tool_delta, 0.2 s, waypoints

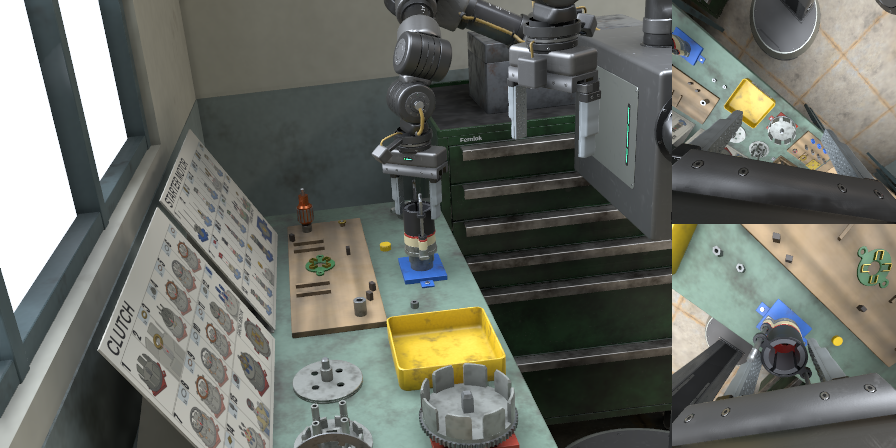R 96 561 1373, 0 100 0, -84 0 54, 63. L 254 330 1013, 0 100 0, 53 0 -85, 110. Base. Camera 1490, -4 39 92, 99 10 0

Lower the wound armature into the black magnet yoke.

R499500488500500500509 L500500500 B500500500
